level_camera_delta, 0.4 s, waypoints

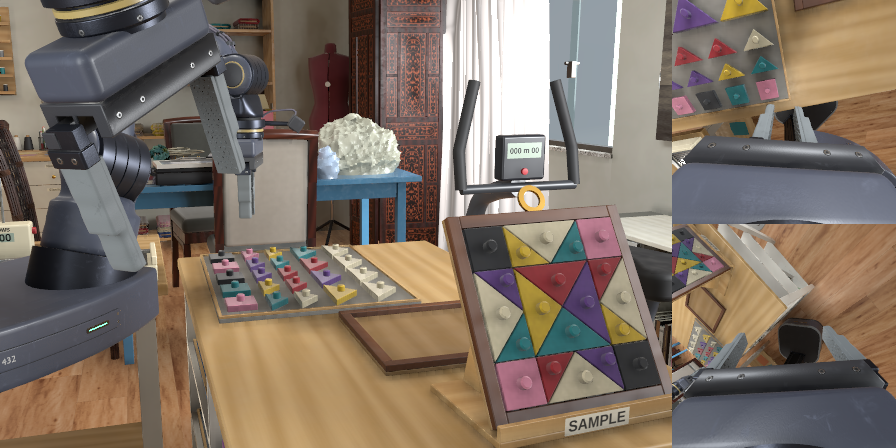R -104 72 464, 19 92 34, -41 39 -82, 110. L -153 202 1183, 0 100 -1, -2 -1 -100, 28. Base. Camera 1197, 0 19 98, 100 1 0

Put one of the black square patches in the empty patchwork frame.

R500500500 L464544646501478501500 B500500500
